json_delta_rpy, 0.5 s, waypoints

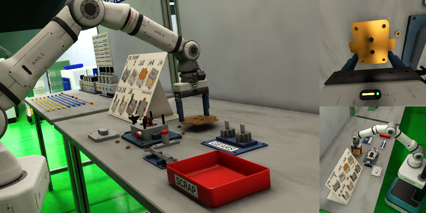R 671 240 40, -1 0 -100, -97 -26 1, 90. Camera 355 -971 301, 16 97 -17, 97 -18 -13

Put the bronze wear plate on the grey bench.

{"arm": {"position": {"x": 8.1, "y": 1.0, "z": -28.4}, "rotation": {"roll": -0.1, "pitch": -0.5, "yaw": -0.1}, "grip": 0.72}}
